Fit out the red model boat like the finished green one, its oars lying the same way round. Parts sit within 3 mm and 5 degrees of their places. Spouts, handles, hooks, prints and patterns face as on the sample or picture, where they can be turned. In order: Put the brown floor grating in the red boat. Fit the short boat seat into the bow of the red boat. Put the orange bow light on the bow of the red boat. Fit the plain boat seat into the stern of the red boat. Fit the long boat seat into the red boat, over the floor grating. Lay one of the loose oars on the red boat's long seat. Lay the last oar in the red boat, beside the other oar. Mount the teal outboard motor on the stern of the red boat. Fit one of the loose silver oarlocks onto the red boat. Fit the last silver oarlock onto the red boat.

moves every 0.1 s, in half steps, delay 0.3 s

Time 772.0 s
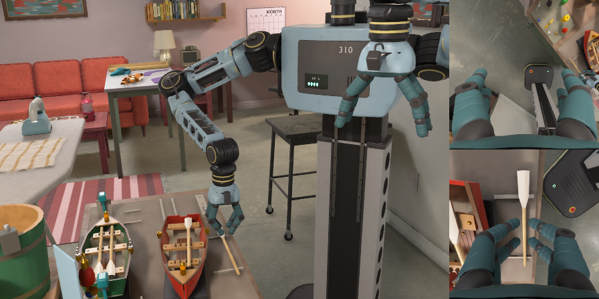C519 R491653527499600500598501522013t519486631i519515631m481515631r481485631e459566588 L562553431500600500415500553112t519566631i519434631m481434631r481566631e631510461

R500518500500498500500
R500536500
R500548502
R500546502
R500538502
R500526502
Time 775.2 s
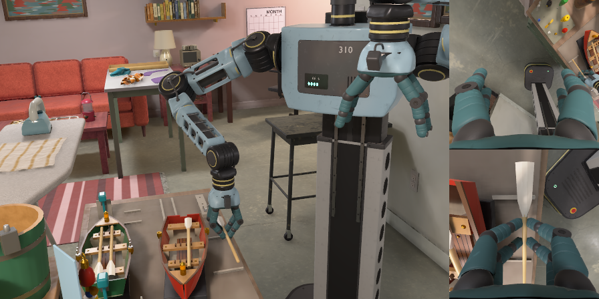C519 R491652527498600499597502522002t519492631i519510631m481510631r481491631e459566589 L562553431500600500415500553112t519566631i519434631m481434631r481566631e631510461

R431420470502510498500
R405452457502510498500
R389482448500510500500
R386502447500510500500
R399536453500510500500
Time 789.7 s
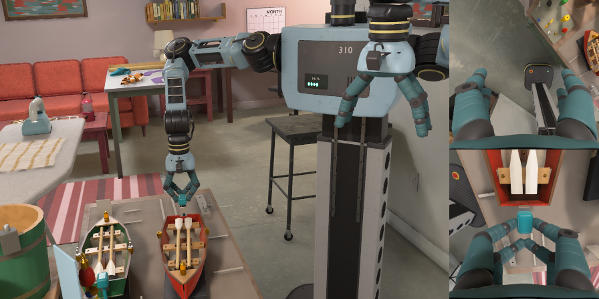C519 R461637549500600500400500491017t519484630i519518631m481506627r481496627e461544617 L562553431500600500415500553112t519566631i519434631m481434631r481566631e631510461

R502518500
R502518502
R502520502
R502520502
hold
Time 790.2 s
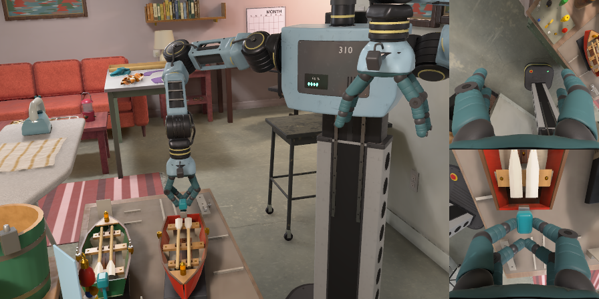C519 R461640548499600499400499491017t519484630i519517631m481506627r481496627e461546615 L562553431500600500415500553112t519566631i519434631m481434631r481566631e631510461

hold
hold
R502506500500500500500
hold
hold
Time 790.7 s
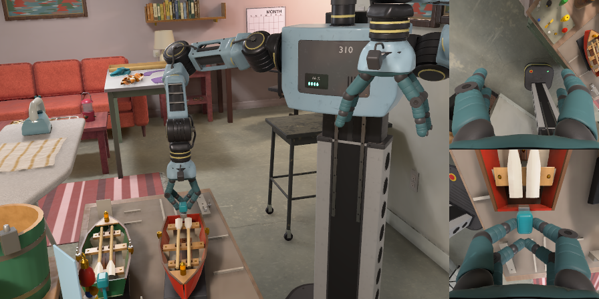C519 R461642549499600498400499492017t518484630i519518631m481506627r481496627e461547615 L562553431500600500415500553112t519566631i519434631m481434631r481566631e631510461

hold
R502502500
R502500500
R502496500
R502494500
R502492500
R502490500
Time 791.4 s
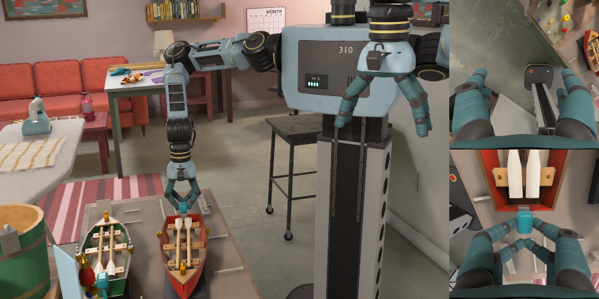C519 R461642549499600498400499492017t518484630i519518631m481506627r481496627e461547615 L562553431500600500415500553112t519566631i519434631m481434631r481566631e631510461

R502492502
hold
hold
hold
hold
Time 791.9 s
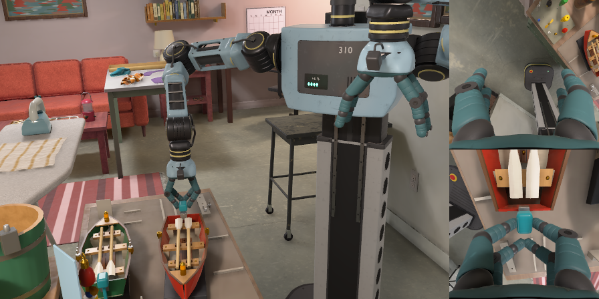C519 R461641548499600498400499491017t518484630i519517631m481506627r481496627e461546615 L562553431500600500415500553112t519566631i519434631m481434631r481566631e631510461

R500500502502502500500
R500504502
R500508500
R502512500
R502512500
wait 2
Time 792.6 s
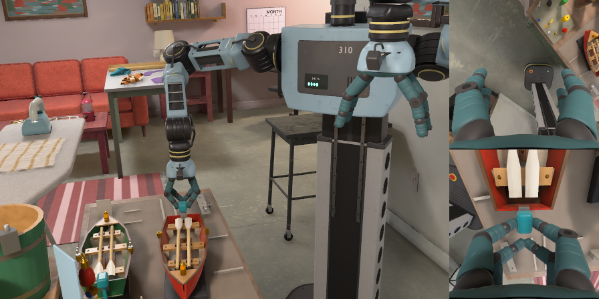C519 R461642549499600499400499492017t518484630i519517631m481506627r481496627e461547614 L562553431500600500415500553112t519566631i519434631m481434631r481566631e631510461

hold
R502498502t500515495i500474488m500485492r500515492
R502496502t500505499i500491497m500495498r500505498
Rt500499500i500501500m500501500r500499500
R500492500t500497499i500503500m500503500r500497500
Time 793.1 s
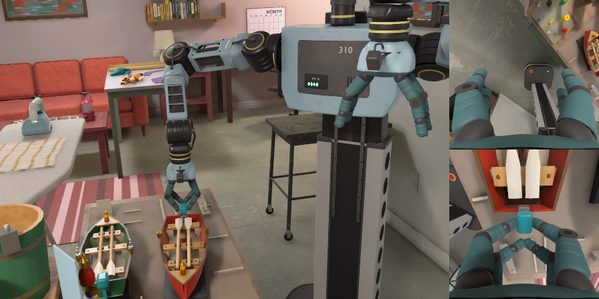C519 R461643549499600499400499492017t518484630i519517631m481506627r481496627e461548614 L562553431500600500415500553112t519566631i519434631m481434631r481566631e631510461

R500478500t500495499i500505500m500505500r500495500
R503466506t500494500i500506500m500511502r500488502
R515460533i500504500m500512503r500487503
R528462566500502500500t500498501i500501500m500510503r500488503
R540474599500504500500m500507502r500492502
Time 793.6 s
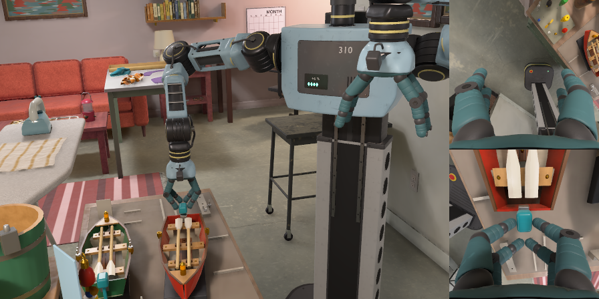C519 R461641549499600499400499492025t518480630i519521631m481510628r481492627e461547615 L562553431500600500415500553112t519566631i519434631m481434631r481566631e631510461

R547488618
R552500628502504498500
R552512628502504498500e553428545
R550534620502506498500m500501500r500499500e537450529
R545556610e519482514
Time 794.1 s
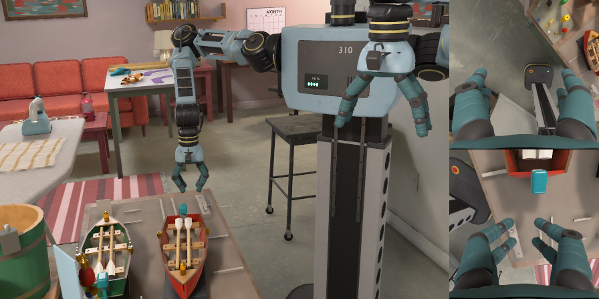C519 R467635566498600498400498494031t518477631i519524631m481522631r481478631e467534625 L562553431500600500415500553112t519566631i519434631m481434631r481566631e631510461

R539570595502504498500
R532568577
R523546550
R512522525500502500500
hold
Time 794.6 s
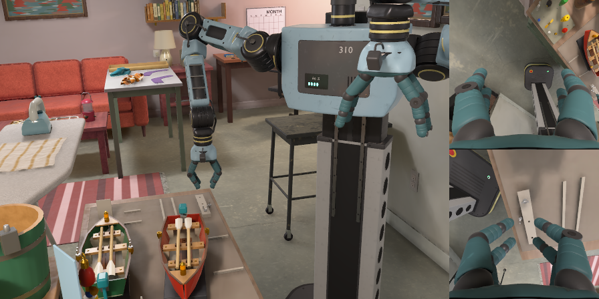C519 R476645590500600499400500497031t518477631i519523631m481523631r481477631e474525631 L562553431500600500415500553112t519566631i519434631m481434631r481566631e631510461

hold
hold
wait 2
R502510500t500505500i500495500m500495500r500504500
R502520498502498500500
R502528498t500505500
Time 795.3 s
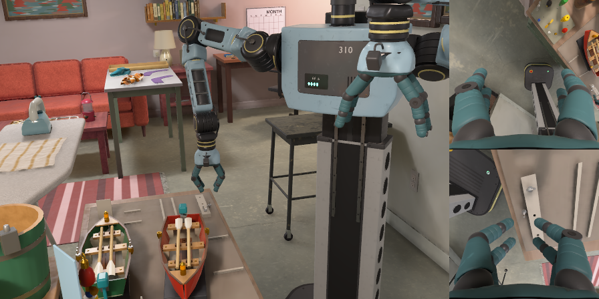C519 R478650595500600499400500498031t518477631i519523631m481523631r481477631e473527631 L562553431500600500415500553112t519566631i519434631m481434631r481566631e631510461

R500530498504498500500t500504500i500496500m500496500r500504500
R502530500t500505498i500493498m500493498r500507498
R502530502t500502500i500498500m500498500r500503500
R502528502t500507498i500490497m500489497r500510497
R502528500t500499501i500501501m500501501r500498501
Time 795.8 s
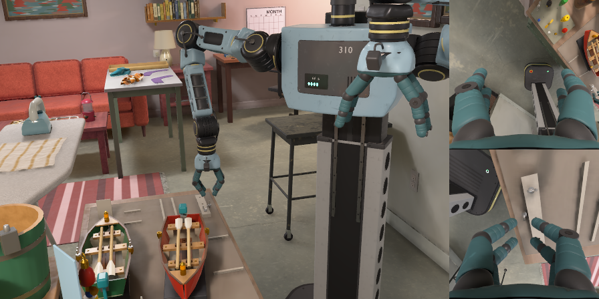C519 R478654594500600501400500498020t518482631i519519631m481518631r481481631e470531629 L562553431500600500415500553112t519566631i519434631m481434631r481566631e631510461

Rm500502501r500498501
R502510502
hold
hold
Rm500501500
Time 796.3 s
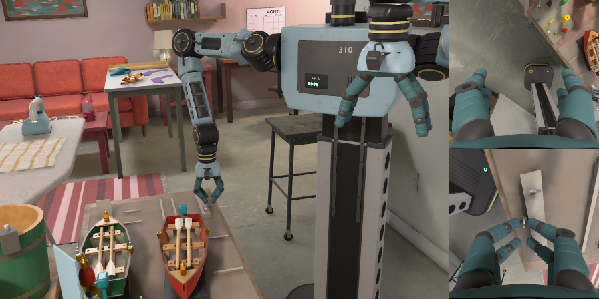C519 R478660594500600501400500497012t518486631i519514630m481513630r481486630e468537627 L562553431500600500415500553112t519566631i519434631m481434631r481566631e631510461

R500498500
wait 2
Rt500505500i500495500m500495500r500504500
hold
Rt500505500i500495500r500504500
Rt500505500i500495500m500495500r500504500
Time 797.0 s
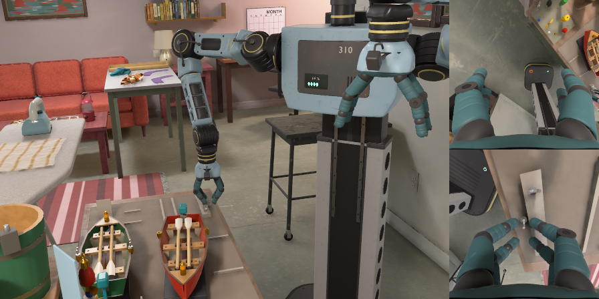C519 R478660594500600501400500497016t518484631i519516631m481516631r481484631e467537626 L562553431500600500415500553112t519566631i519434631m481434631r481566631e631510461

Rt500505500i500495500m500495500r500504500
Rt500505500i500495500m500495500r500504500
Rt500505500i500495500m500495500r500504500
Rt500501500m500496500r500504500
Ri500500499r500504500
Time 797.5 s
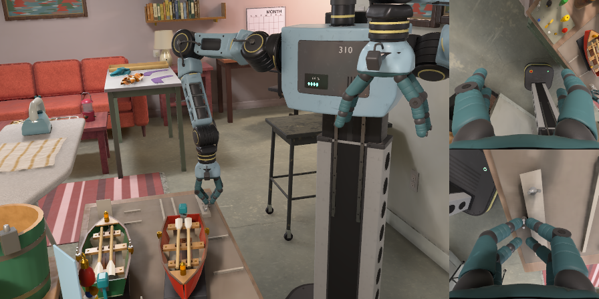C519 R478660594500600501400500497000t518492631i519509631m481509631r481490631e467537626 L562553431500600500415500553112t519566631i519434631m481434631r481566631e631510461

Rt500505498i500493497m500495498r500505498
Rt500511495i500486493m500487493r500513494
Rt500516492i500478488m500479487r500520488
Rt500515492i500477487m500479487r500520488
Rm500479487r500520488
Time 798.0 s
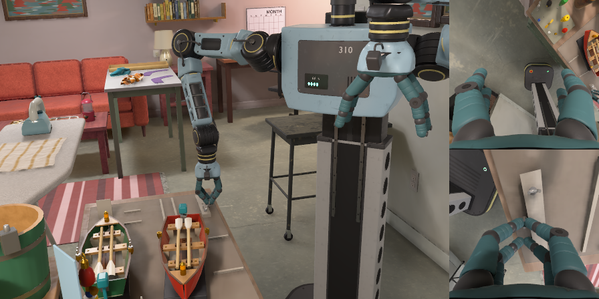C519 R478660594500600501400500497000t518493632i519507631m481506632r481493631e467537626 L562553431500600500415500553112t519566631i519434631m481434631r481566631e631510461

Rm500479488
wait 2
R502484500
R500468496
R494448478
R484436457500498500500
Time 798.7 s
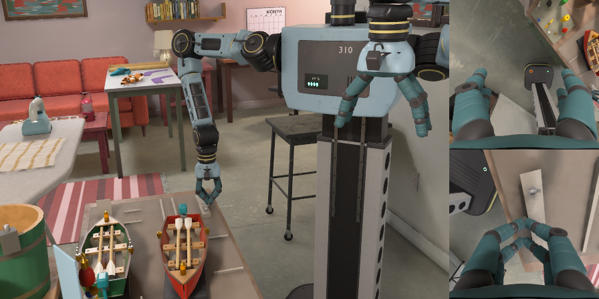C519 R478660594500600501400500497000t518496630i519505631m481504630r481494630e467537626 L562553431500600500415500553112t519566631i519434631m481434631r481566631e631510461

R475428432
R468426417
R465424407498498500500
R465426405498496500500
R463428403
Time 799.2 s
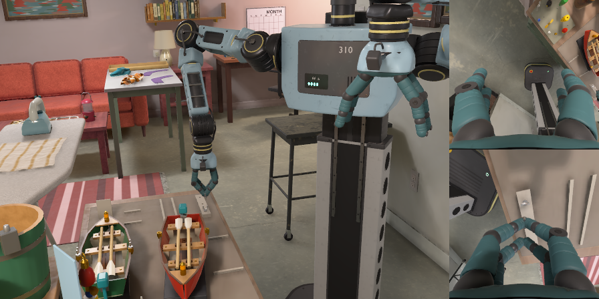C519 R474647584500600502400500497000t518496630i519505631m481504630r481494630e470530629 L562553431500600500415500553112t519566631i519434631m481434631r481566631e631510461

R462436399
R459450391498498500500
R457466388498498500500
R455482384
R455494384500496500500
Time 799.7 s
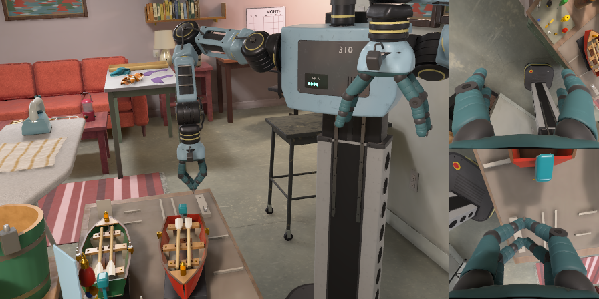C519 R467634565500600501400500495000t518496630i519505631m481504630r481494630e468532627 L562553431500600500415500553112t519566631i519434631m481434631r481566631e631510461

R455504384
R457512384e467566405
R457518384498498502500e474560400
R457524388e480550393
R460524399498498502500e489544403
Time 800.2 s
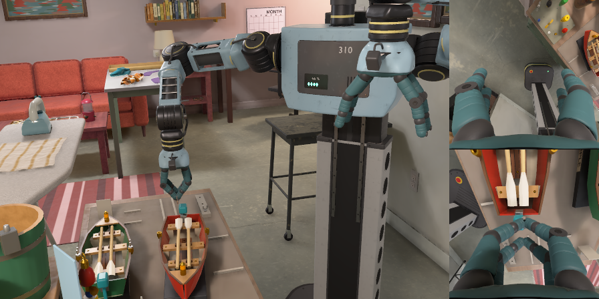C519 R457631540501600501400501493000t518496630i519505631m481504630r481494630e460547613 L562553431500600500415500553112t519566631i519434631m481434631r481566631e631510461

R468522415498498502500e496536416
R479514446
hold
hold
hold
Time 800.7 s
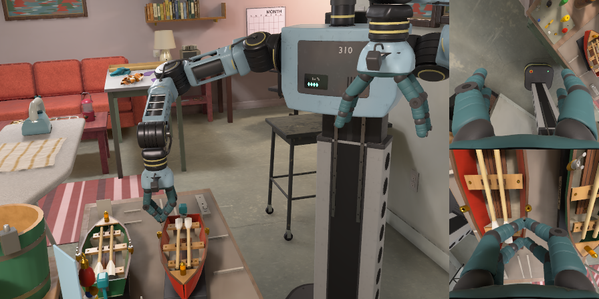C519 R449636516501600501400502491000t518496630i519505631m481504630r481494630e456559589 L562553431500600500415500553112t519566631i519434631m481434631r481566631e631510461

hold
hold
R500502500502500502500
R498506500506500501500
R500510500
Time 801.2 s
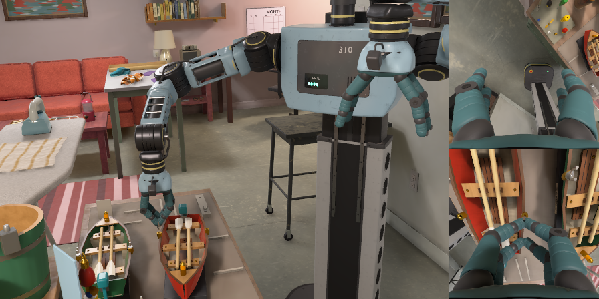C519 R449637515500600501400500491000t518496630i519505631m481504630r481494630e457559588 L562553431500600500415500553112t519566631i519434631m481434631r481566631e631510461

R500512502
R502514502
R502514502
R502516502
R500514500
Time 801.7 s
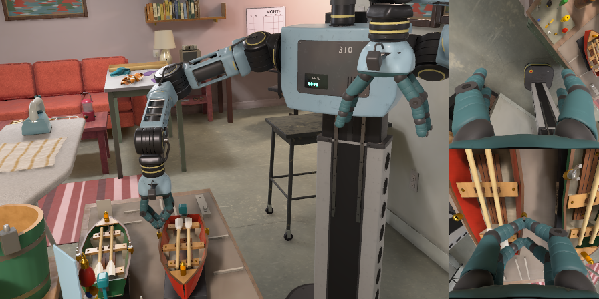C519 R448639515500600503400500491000t518496630i519505631m481504630r481494630e457560586 L562553431500600500415500553112t519566631i519434631m481434631r481566631e631510461

R500510500
hold
hold
hold
R500504502t500507497i500489495m500489495r500510495
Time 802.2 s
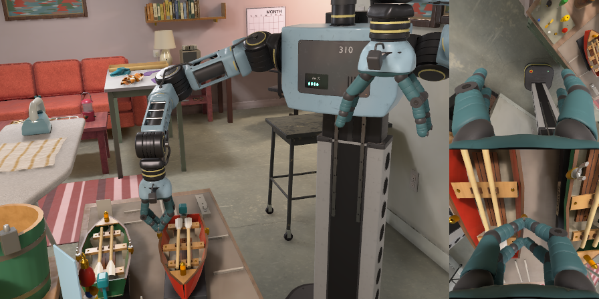C519 R448641515500600503400500491000t518496630i519505631m481504630r481494630e457561586 L562553431500600500415500553112t519566631i519434631m481434631r481566631e631510461

Rt501500500i500501500m500499500r500499500
R500502502t500498500i500502500m500502500r500498500
Rt500496500i500504500m500504500r500496500
R500500502t500490500i500510500m500510500r500492500
R502496502t500488500i500511500r500493500
R502480502i500508500
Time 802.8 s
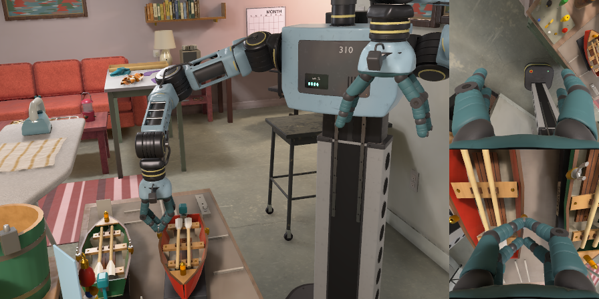C519 R448641515500600503400500491000t519494631i519507631m481506631r481492631e457561586 L562553431500600500415500553112t519566631i519434631m481434631r481566631e631510461

R505464506500502500500t500496500i500503500m500504500
R517454531500518500500t500500501
R532454561498536500500t500501500r500499500
R549464592498554502500t500501500
R559474611498566502500
